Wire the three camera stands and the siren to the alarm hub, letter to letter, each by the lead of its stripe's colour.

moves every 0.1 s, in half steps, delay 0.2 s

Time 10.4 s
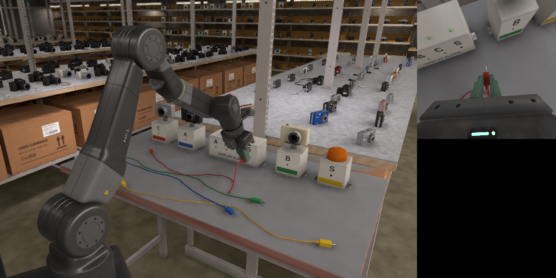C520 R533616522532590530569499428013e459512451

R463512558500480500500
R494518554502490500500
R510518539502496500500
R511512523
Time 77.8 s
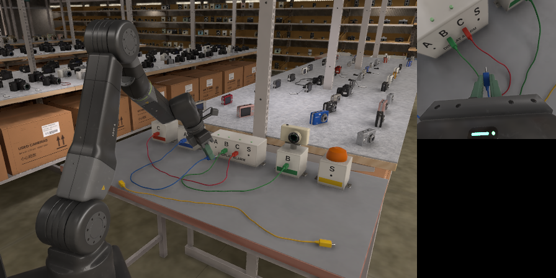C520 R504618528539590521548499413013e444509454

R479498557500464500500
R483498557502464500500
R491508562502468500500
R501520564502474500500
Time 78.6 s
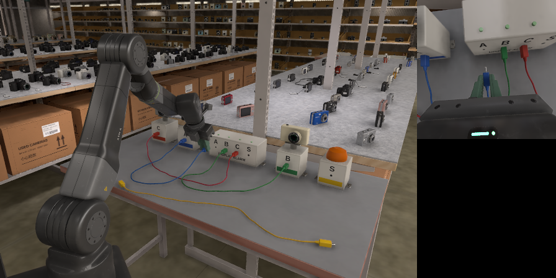C520 R500622555525590537583500445013e447518467

R508500508
hold
R500496498
hold
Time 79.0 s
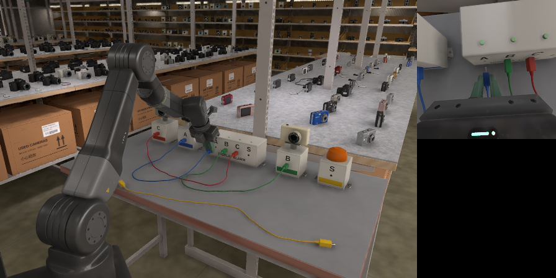C520 R504625562524590537583500445013e450523473

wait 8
R502496502
R504496508
R508498510
R508498510
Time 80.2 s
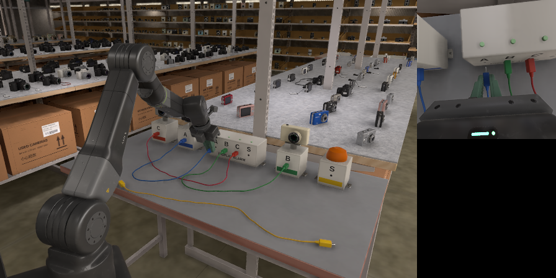C520 R505625562525590537583500445013e450524473

R509496512502500500500
R509496514
R511498517502500498500
R513498519504500496500
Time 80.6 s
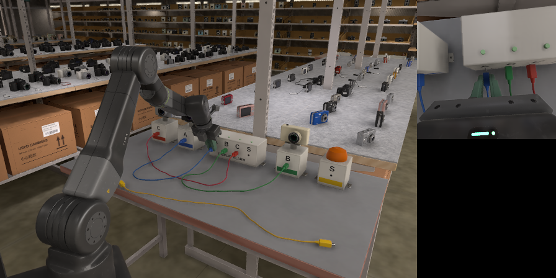C520 R506625565524590537583500445013e451525475

R513498517
R513498519506498496500
R513498519
hold
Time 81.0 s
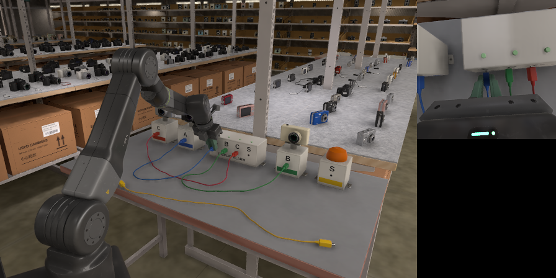C520 R507625566524590536584500445013e452527476

hold
hold
R515498521
R515498523508500496500
R517498523
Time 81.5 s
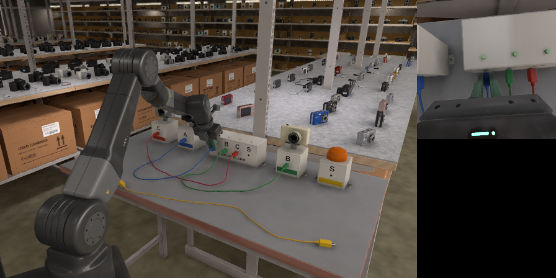C520 R507625567524590537584500445013e452527476

hold
hold
hold
R509498512506500496500
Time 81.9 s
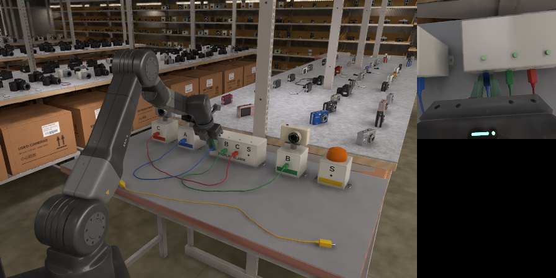C520 R508625567524590537584500445013e453528477

R504498504504500498500
R500498498502500498500
R498498494
R498496494500500500500
hold
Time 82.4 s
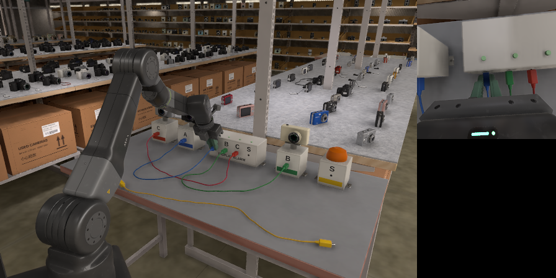C520 R508625567524589538584500446013e452527476

hold
R498498494500502500517
hold
hold
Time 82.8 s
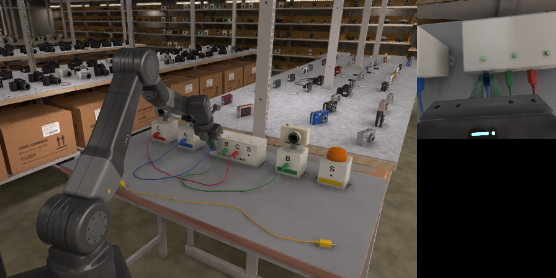C520 R508625567524589538584500446013e452527476

R496496494
hold
hold
R500500498
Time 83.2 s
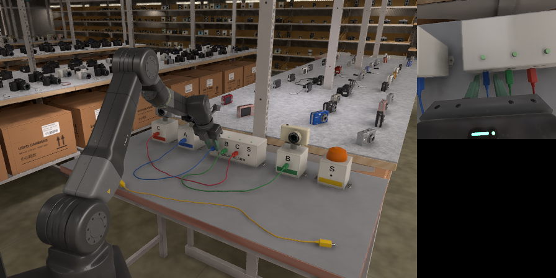C520 R508625567525589538583500445030e452527476

hold
hold
hold
R494488492
R489474481500498500500
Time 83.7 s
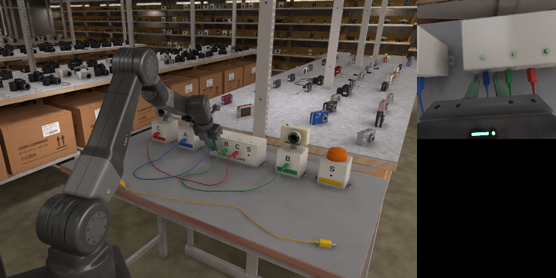C520 R508625567525589538583500445030e452527475

R475456467500496500500
R462446454500492500500
R442456443500482500500
R427474437500472500500
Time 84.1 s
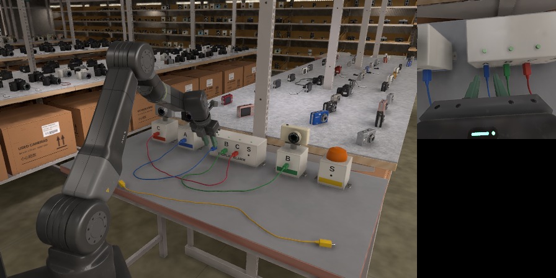C520 R504618562524589538585500447030e450522471

R419486436498466500500
R415490438498464502500
R417492438498462502500
R417494436498462500500
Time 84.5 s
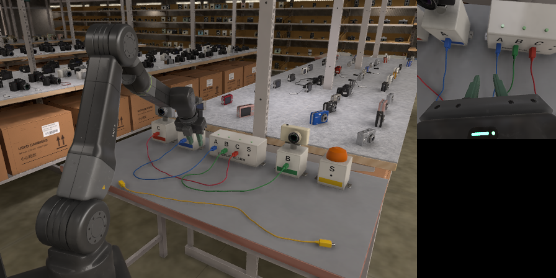C520 R487613549515589542594500467030e443511457

R415498436498462500500
R417502436500462502500
R417506436500462502500
R417510436498464500500
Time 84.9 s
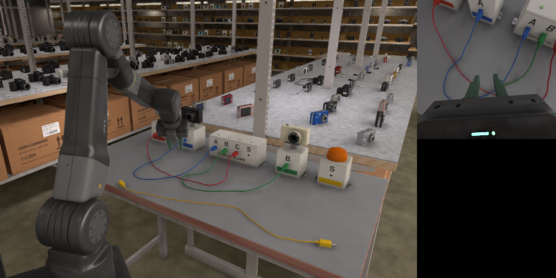C520 R469613535503590544600499495030e436504445

R417514436498464500500
R417516436498462502500
R417520436498462502500
R419522436498464500500
